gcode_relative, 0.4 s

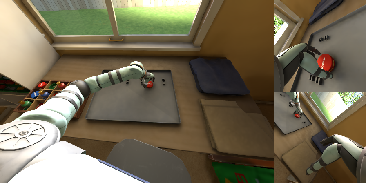R 298 -364 342, -1 0 -100, 92 39 -1, 81, tips 13 -10 103, 18 89 104, 3 90 105. L 565 104 25, 0 0 -100, -85 53 0, 47, tips 13 2 105, 13 -80 106, 5 -37 62. Camera 158 25 548, 51 22 -83, 32 -95 -6

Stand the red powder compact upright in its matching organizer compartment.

T2 G91 G1 X0.5 Y0.8 Z-5.9 A0.0 B0.0 C0.0 S40.4
T2 M100 (thumb) 0.0 -4.9 0.0
T2 M100 (index) 0.0 4.2 0.0
